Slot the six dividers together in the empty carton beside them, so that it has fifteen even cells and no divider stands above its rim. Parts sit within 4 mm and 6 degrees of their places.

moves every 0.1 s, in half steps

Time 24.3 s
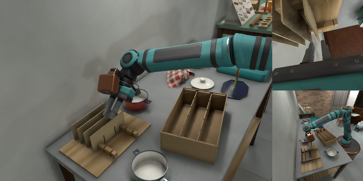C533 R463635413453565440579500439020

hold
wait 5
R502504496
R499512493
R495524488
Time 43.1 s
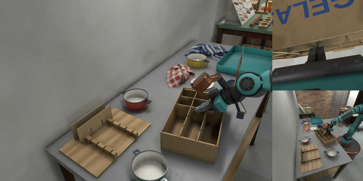C533 R551645429432566531459500409002

hold
hold
hold
R503496499
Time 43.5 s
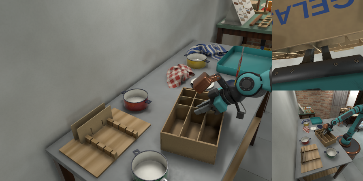C533 R551645429432567530459499409020

R503484499
R501468498
R494442499
R487424500
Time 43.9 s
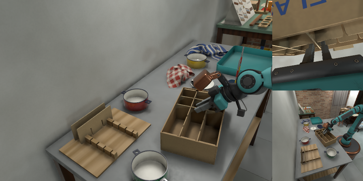C533 R551641429432567530459499409020

R475430500502496501500
R465450497500490500500
R448472495500480500500
R429484494500470500500
